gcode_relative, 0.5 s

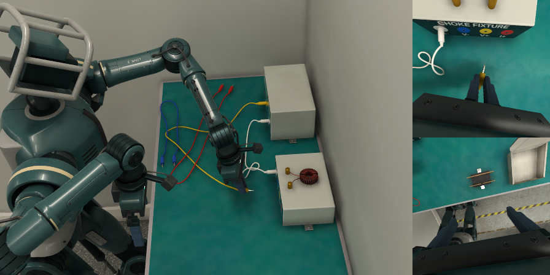R 281 -307 357, 0 0 -100, 0 -100 0, 110. L 521 43 71, 24 -5 -97, -20 -98 0, 11. Base. Camera 491 -1168 1344, -4 75 -66, 100 -1 -8

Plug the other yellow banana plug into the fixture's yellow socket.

T2 G91 G1 X57.4 Y-6.5 Z-21.2 A-0.1 B-0.2 C8.6 S0.1
